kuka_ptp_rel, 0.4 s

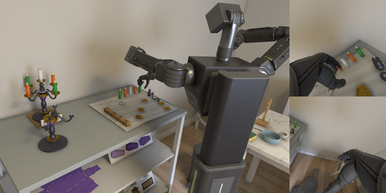R joints -9 128 15 119 99 -46 46, 483 -302 1184, 0 0 -100, 100 0 0, 81, tips 13 -10 103, 18 89 104, 3 90 105, -11 90 102, -24 88 86. L joints 94 29 -120 88 45 -75 117, 628 200 945, 17 10 -98, -75 -63 -19, 30, tips 13 -18 104, 20 -60 105, 5 -61 105, -8 -34 55, -18 -32 50. Torso joints 768. Base. Camera -803 594 1543, 87 -25 -42, -24 -97 9

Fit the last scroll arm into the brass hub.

R: PTP_REL {A1 0.13, A2 -0.01, A3 0.00, A4 0.06, A5 0.04, A6 -0.08, A7 0.00}
L: PTP_REL {A1 -5.06, A2 -11.34, A3 1.05, A4 -11.86, A5 -0.52, A6 1.37, A7 -0.65}
L: GRIP(30.1)
